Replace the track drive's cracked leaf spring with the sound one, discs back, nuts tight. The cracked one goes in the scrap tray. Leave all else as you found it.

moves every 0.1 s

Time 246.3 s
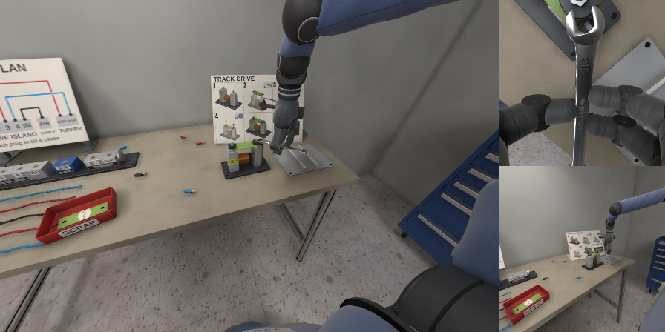C540 R527581370502600504547496588007t500484657i515514659m485514659e624466330 E486540

R494498500
R494498500
R494499500
R494499500
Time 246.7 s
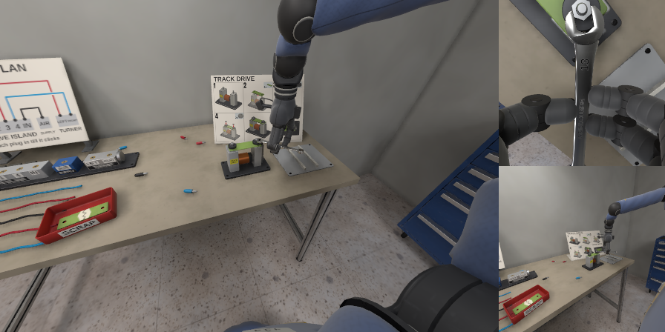C540 R524581371502600504547496588007t500484657i515514659m485514659e622465331 E486540

R494499500
R495498500i500485492
hold
hold
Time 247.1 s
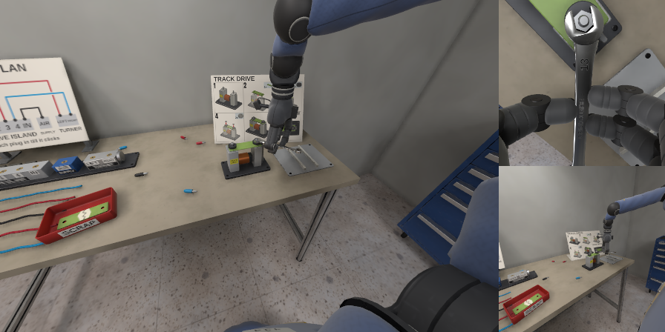C540 R523581371502600504547496588007t500484657i515514659m485514659e620465332 E486540

hold
hold
hold
R499498498
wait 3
R495499492500512500500
R490499485500524500500e493497503
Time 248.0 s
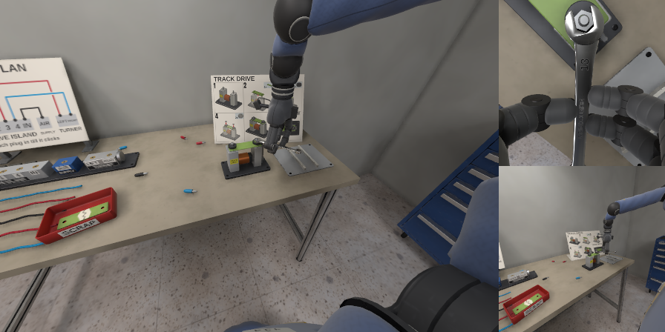C540 R522581370502600504553496585007t500484657i515514659m485514659e620465333 E486540

R487498483500529500500e489496504
R486498485500528500500e489497505
R485499487500528500500e489499506
R484498488500527500500
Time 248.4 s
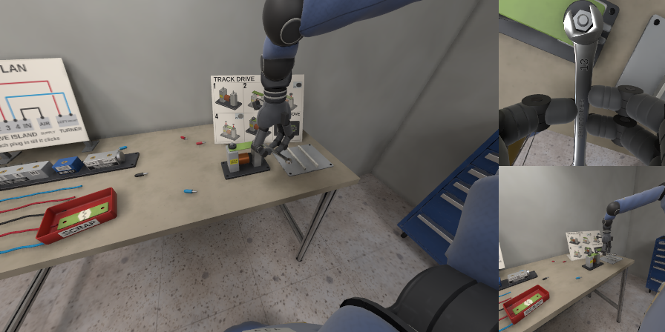C540 R517581364504600503583495556007t500485657i515514659m485514660e614463334 E486540

R484498489500525500500
R484498491500524500500
R484498493500523500500
R484498494500521501500e490500506
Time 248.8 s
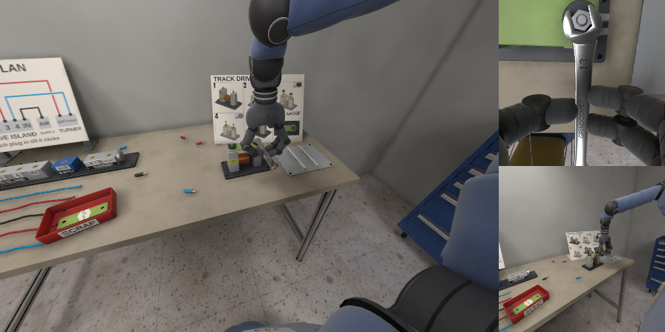C540 R511581361505600501597494524007t500485657i515514659m485515660e609462337 E486540

R485498496500518501500
R487498497500516500500t500516491m500483491
R491498497500510500500
hold
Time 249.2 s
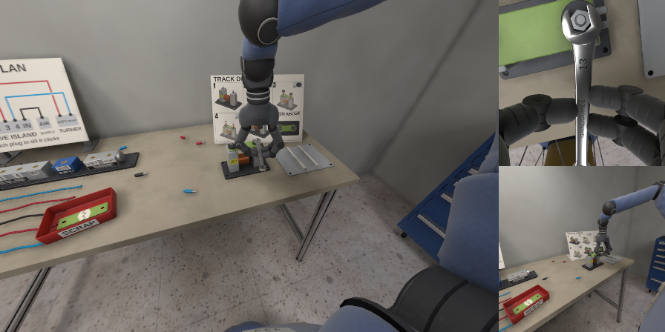C540 R507581360506600500600494502007t500485658i515514659m485515660e605462339 E486540

R497498498
hold
R496498498500501500500
R492498498500507500500
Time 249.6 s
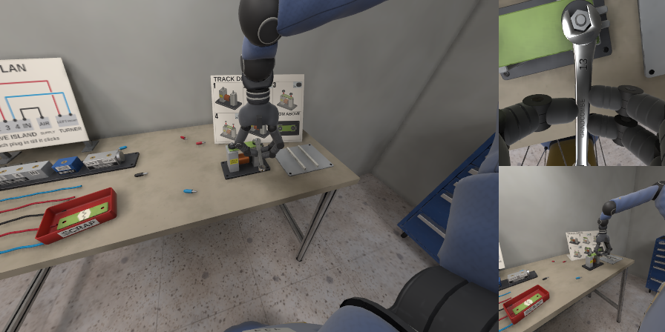C540 R507581360505600500600495501007t500485658i515514659m485515660e605462339 E486540

R488498499500513500500
R486498499500516500500
R486498500500516500500e491501505
R487498500501515500500e492500504
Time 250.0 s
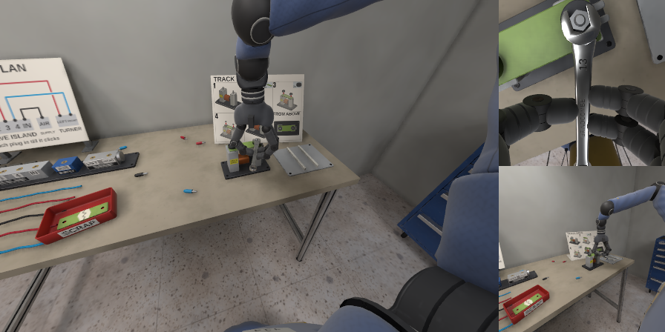C540 R503581360505600498598495480007t500486658i515514659m485516660e602462341 E486540

R488498501501513500500m500481489e493501505
R489498501500510500500e495502505
R491498500500507500500
R495498499500501500500
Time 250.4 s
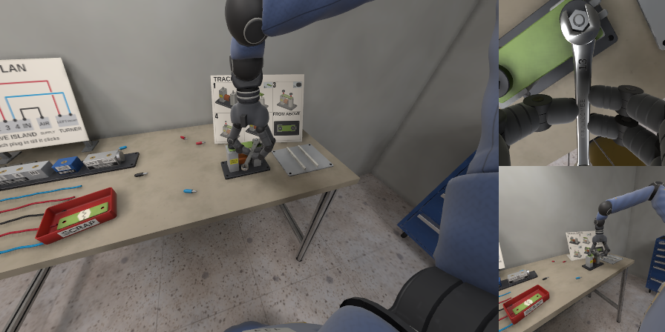C540 R501581361505600498594494466007t500486658i515514659m485516660e599462342 E486540

R499498498501495500500
R501498498501492500500
R502498498500493500500
R501498496500496500500
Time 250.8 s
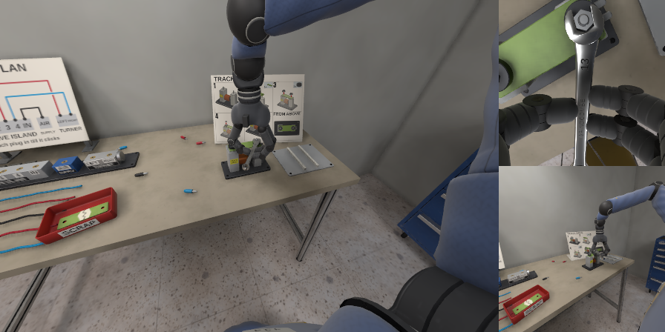C540 R502581361505600498596495474007t500485658i515514660m485515660e601462342 E486540

R500499494500498500500
R499499491
R499498488
R500497487
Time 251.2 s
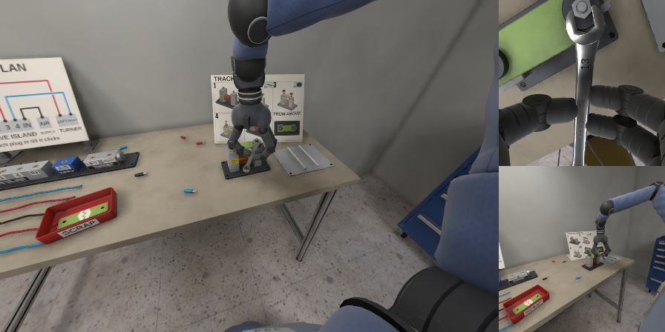C540 R502581358505600498597495475007t500485658i515514660m485514660e601462341 E486540

R499495488
R496487491500496500500e500493493
R491480492500491500500e495488490
R479483488500478500500e483486494
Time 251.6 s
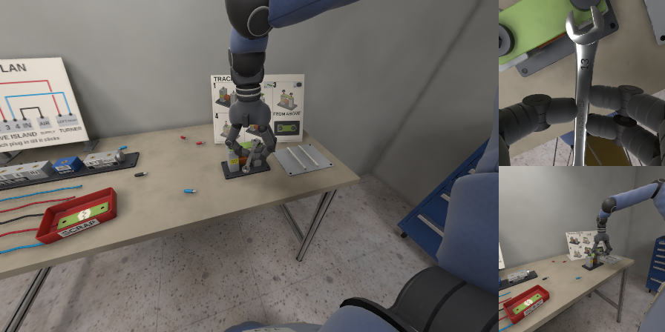C540 R500576354505600499598495481007t500485658i515514660m485514660e601458338 E486540

R469494483500468500500e472489502
R473508486500473499500e475497508
R485516492500485500500e486505511
R496513497e497507508
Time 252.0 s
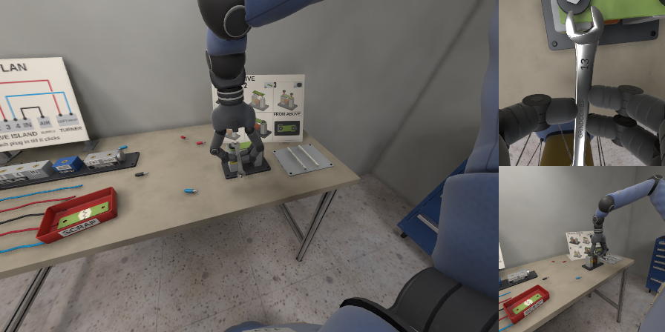C540 R491578349506600501599494516007t500485658i515514660m485514660e590456340 E486540

R500504498
hold
hold
R499498499500500500500
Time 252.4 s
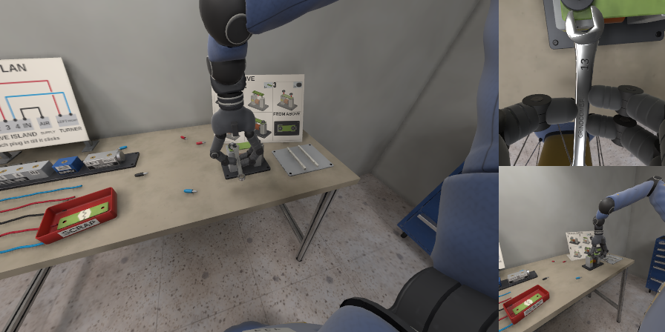C540 R491580349505600501598495517007t500485658i515514660m485514660e590456341 E486540

hold
R499500500
R498502501500501500500
R497502503m500484490
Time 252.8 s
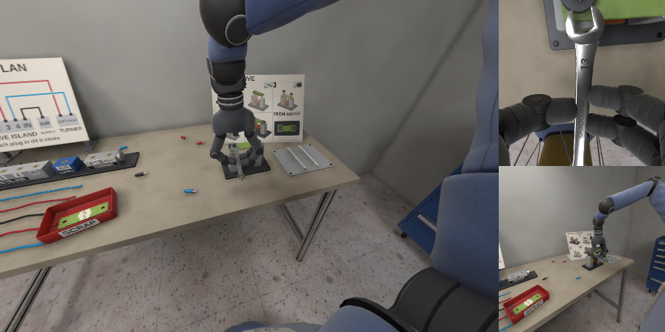C540 R491580349505600500599495516007t500485658i515514660m485514660e590457342 E486540

R497501504
R497500503
R497499503
R497499504
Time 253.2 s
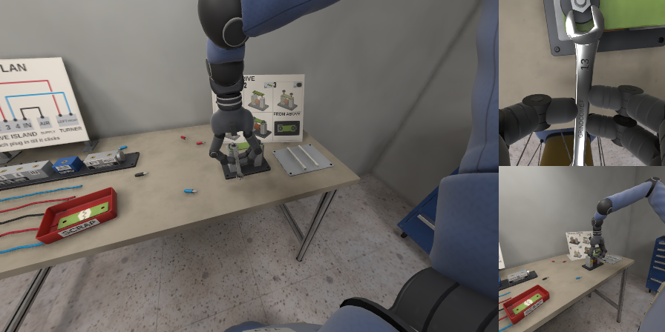C540 R490581351505600500599495516007t500485658i515514660m485514660e589457342 E486540

R497499504
R496499504
R496498504
R497498503
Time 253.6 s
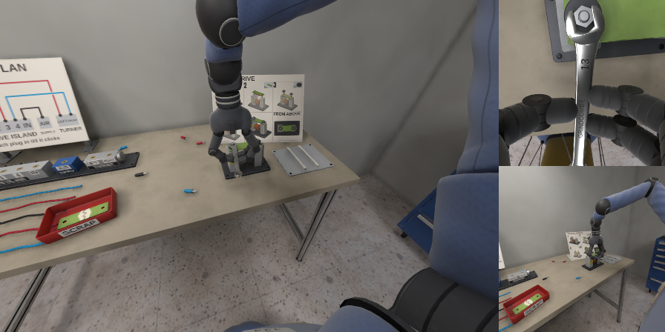C540 R488581354505600500599495516007t500485658i515514660m485514660e588458343 E486540

hold
hold
R491499498500513500500
R483499498500525500500e485502507
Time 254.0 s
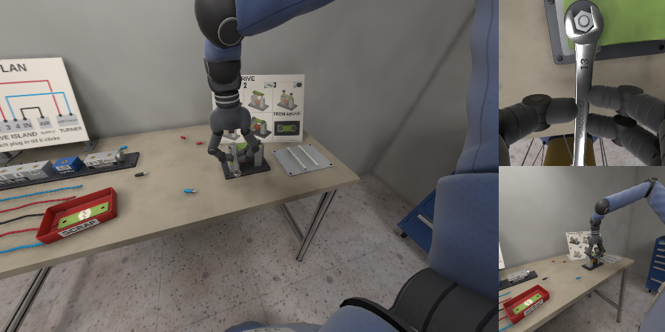C540 R487581354505600500599495509007t500485658i515514660m485514660e586458344 E486540

R479499499500529499500
R479499501500529500500
R480499503500529500500
R481499505500528500500e487507509
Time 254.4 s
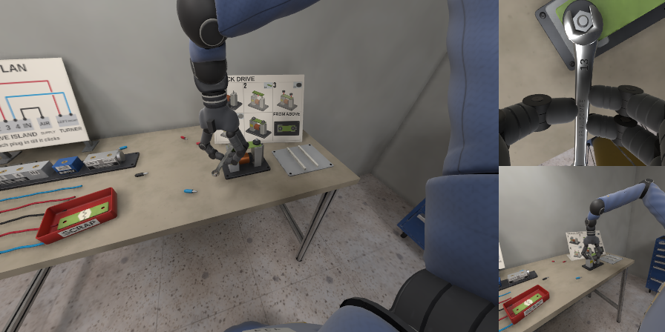C540 R479581355505600498594495468007t500485658i515514660m485515660e579460348 E486540

R483499506500527500500e489506508
R484499507500525500500
R486499507500523500500
R488499508500521500500
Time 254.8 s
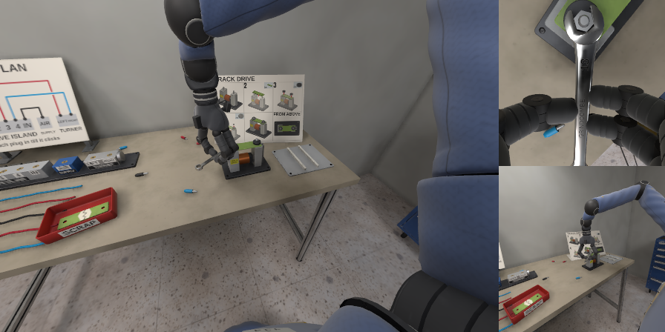C540 R473581358504600496576494436007t500485658i515514660m485515660e574462351 E486540

R490499508500519500500
R491498507501516500500
R494498504501510500500
R497499501
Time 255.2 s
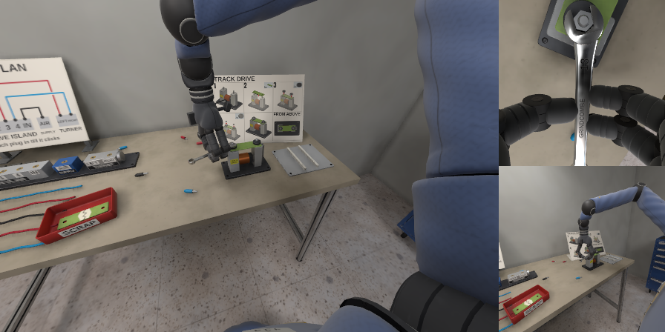C540 R470581361504600496560494420007t500485658i515514660m485515660e572464353 E486540

hold
hold
R499499499500500500500
R498499501500503500500e501501500
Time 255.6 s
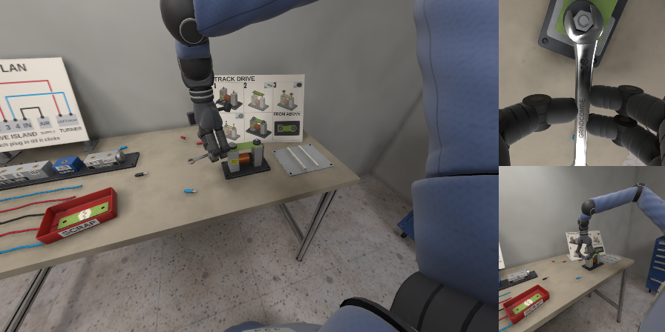C540 R470581361503600495559494419007t500485658i515514660m485515660e572464353 E486540

R496499503500507500500e500502501
R495498504500509500500e499503503
R495498504500509500500e499504504
R495499504500508500500e499504504
